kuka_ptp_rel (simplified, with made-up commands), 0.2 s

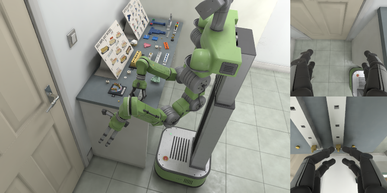R joints -28 -14 50 87 157 134 -11, 403 98 44, 0 50 -87, -100 0 0, 18, tips 19 -17 147, 18 17 147, -18 17 147, -18 -17 147. L joints 47 -11 73 77 127 165 163, 443 460 180, 46 0 -89, 0 -100 0, 126, tips 18 74 147, 18 -74 147, -18 -74 147, -18 74 147. Torso joints 620. Base. Camera 134 1037 1085, 16 -68 -71, -97 -26 3

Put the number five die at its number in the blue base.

R: PTP_REL {A1 0.02, A2 0.03, A3 -0.31, A4 -0.02, A5 0.29, A6 -0.47, A7 0.16}
R: GRIP(18.6)
